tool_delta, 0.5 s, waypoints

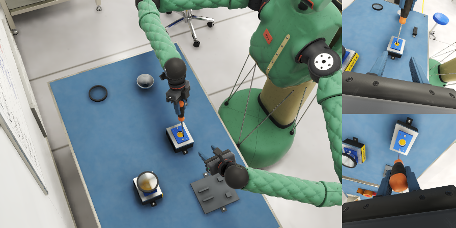R 115 1515 896, 16 94 -32, 56 18 81, 29. L 221 1521 707, -41 55 73, 87 0 49, 50. Base. Camera 1766, 4 87 50, 100 -5 0

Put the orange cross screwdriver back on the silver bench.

R497499499510492410471 L525501536 B500500500
